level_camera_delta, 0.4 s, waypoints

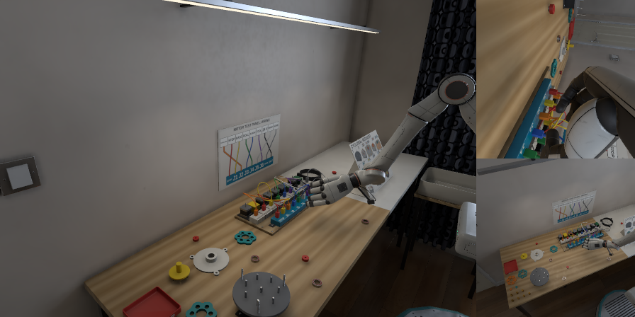R 328 626 1149, -62 54 57, -69 -3 -73, 18, tips 24 39 155, 24 95 157, 8 61 105, -14 57 94, -30 55 85. Base. Camera 717, 0 35 94, 100 -1 0

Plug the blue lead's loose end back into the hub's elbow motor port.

R555438452500500500501t500499501i500500499m500500500r500500500l499500500 B500500500
